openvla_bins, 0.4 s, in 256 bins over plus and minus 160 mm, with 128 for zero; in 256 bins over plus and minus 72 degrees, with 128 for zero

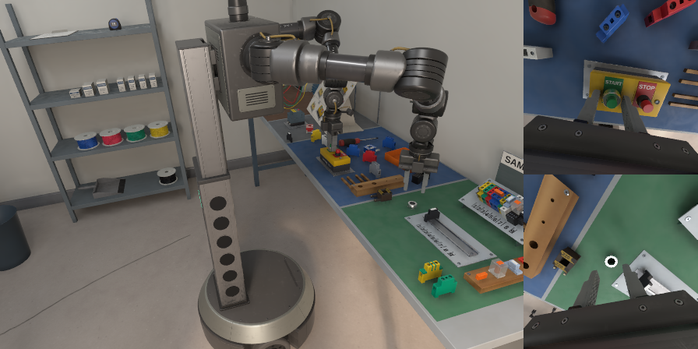R 497 42 1137, 7 87 48, 90 14 -40, 41. L 293 -119 1466, 7 88 48, 18 46 -87, 38. Base. Camera 698, -8 -87 -48

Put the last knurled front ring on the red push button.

130 150 139 128 128 128 96 121 97 126 128 123 126 177 128 128 128
